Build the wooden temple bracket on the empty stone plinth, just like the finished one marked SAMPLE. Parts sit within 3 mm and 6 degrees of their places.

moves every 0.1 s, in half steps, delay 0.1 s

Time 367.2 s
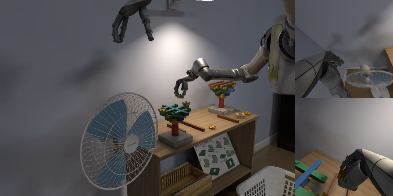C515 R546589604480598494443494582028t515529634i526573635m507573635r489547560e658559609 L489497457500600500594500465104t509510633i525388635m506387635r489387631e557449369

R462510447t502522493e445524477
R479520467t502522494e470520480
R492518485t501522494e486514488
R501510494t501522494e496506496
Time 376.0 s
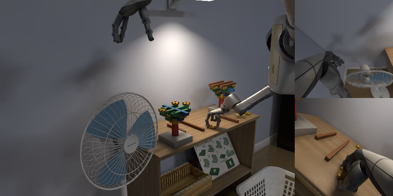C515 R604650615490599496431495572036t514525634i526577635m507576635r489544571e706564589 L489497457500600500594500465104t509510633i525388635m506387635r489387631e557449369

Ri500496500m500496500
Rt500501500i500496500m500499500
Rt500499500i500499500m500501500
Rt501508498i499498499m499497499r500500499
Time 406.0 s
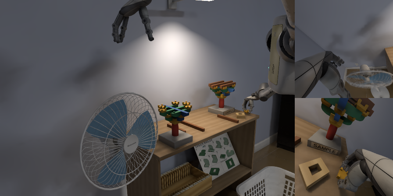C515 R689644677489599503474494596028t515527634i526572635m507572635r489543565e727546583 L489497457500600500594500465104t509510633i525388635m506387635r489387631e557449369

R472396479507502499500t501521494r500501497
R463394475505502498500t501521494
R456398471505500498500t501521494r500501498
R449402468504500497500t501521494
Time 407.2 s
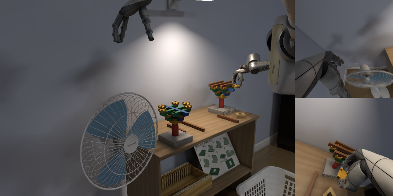C515 R657587658494599509473490596028t515527634i526572635m507572635r489547560e738534576 L489497457500600500594500465104t509510633i525388635m506387635r489387631e557449369

R409446459492490498500t501521494
R406454460492490498500t501521494
R404460459491490500500t501521494
R403466458490490502500t501521494
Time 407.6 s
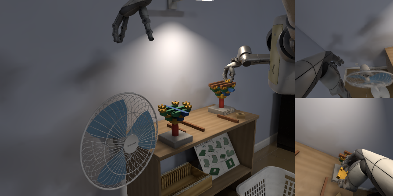C515 R638577650495600504467495594028t515527634i526572635m507572635r489547560e731533587 L489497457500600500594500465104t509510633i525388635m506387635r489387631e557449369

R401472457490488502500t501521494e438476570
R401476457491488500500t501521495e434472570
R401482457493488501500t501521495e426474566
R400486454492488503500t501521495
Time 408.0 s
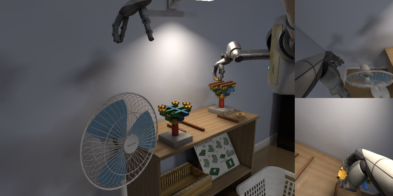C515 R617571641495600497460501591028t515527634i526572635m507572635r489547560e718528602 L489497457500600500594500465104t509510633i525388635m506387635r489387631e557449369

R399490451491486504500t501521494
R403494449491486504500t501521494
R404498445492488503500t501521494
R407502440494488504500t501521494
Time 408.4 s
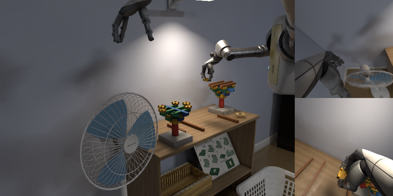C515 R595569631494599491451505587028t515527634i526572635m507572635r489547560e701524613 L489497457500600500594500465104t509510633i525388635m506387635r489387631e557449369

R411508433493488505500t501521494
R416512426495488506500t501521494
R422516420496488504500t501521494
R427520414497492505500t501521494
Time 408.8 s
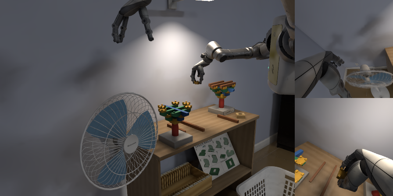C515 R576571617494599487444508583028t515527634i526572635m507572635r489547560e682528620 L489497457500600500594500465104t509510633i525388635m506387635r489387631e557449369

R433522410500494504500t501521494
R437524408t501521494
R439526407503498504500t501521494e402560482
R444526407t501521494e403552476
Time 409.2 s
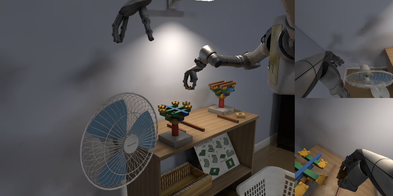C515 R561576599492599486441507580028t515527634i526572635m507572635r489547560e662543618 L489497457500600500594500465104t509510633i525388635m506387635r489387631e557449369

R445528405504500504500t501521494e401556466
R444528407507500504500t501521494
R443528409508500502500t501521494
R442528410508502502500t501521494
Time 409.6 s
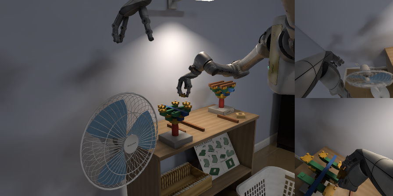C515 R549582580490599490440502580028t515527634i526572635m507572635r489547560e642555612 L489497457500600500594500465104t509510633i525388635m506387635r489387631e557449369

R443530413508502502500t501521494e405540439
R451526424507502504500t501521494e421528444
R462524438505502503500t500521494e438522451
R472522457t500521494e458516463
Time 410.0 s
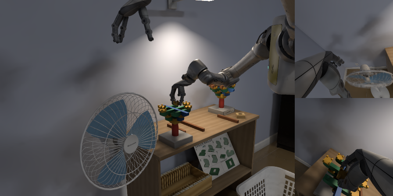C515 R537589562489599496442496581028t515527634i526572635m507572635r489547560e622563599 L488497457500600500594500465104t509510633i525388635m506387635r489387631e557449369

R483520471502500501500t500521494e474510476
R493510487t500521494
R501502498500500500500t500521494
Rt500521494
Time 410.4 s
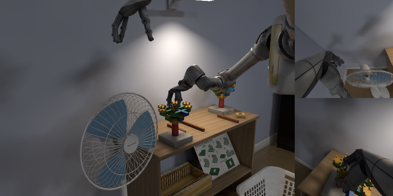C515 R532593555488599499442494581028t515527634i526572635m507572635r489547560e616566593 L489497457500600500594500465104t509510633i525388635m506387635r489387631e557449369

Rt500521494
Rt500521494
Rt500521494
Rt500521494
R504500502t500521494
Rt500521494
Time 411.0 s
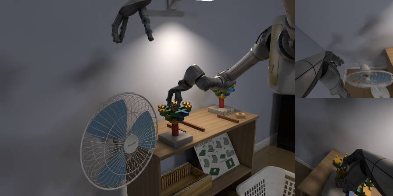C515 R532593555489599498442495581028t515527634i526572635m507572635r489547560e616566593 L489497457500600500594500465104t509510633i525388635m506387635r489387631e557449369

R504498502t500521494
Rt500521494
Rt500521494
R502502501499500497500t500521494
R502510505498498495500t500521494
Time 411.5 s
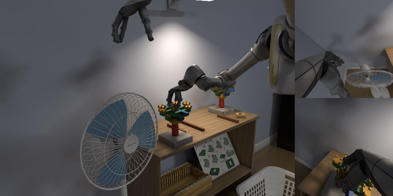C515 R532593555489599498442495581028t515527634i526572635m507572635r489547560e616566594 L489497457500600500594500465104t509510633i525388635m506387635r489387631e557449369

R501512507498496495500t500521494
R502508505t500521494
R502504501t500521494
R503504499t500521494
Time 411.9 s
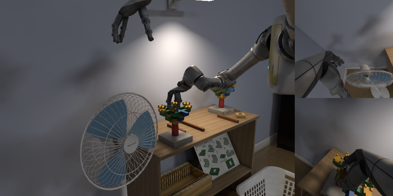C515 R532595556492600497441498580028t515527634i526572635m507572635r489547560e617566594 L489497457500600500594500465104t509510633i525388635m506387635r489387631e557449369

R503504499t500521494
R503504499t500521494
R503504499t500521494
R502506501t500521494
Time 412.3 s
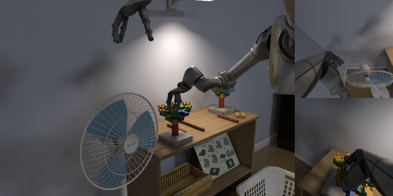C515 R532596556492600497441497580028t515527634i526572635m507572635r489547560e617566594 L489497457500600500594500465104t509510633i525388635m506387635r489387631e557449369

R504506502t500521494
Rt500521494
R504500502t500521494
Rt500521494
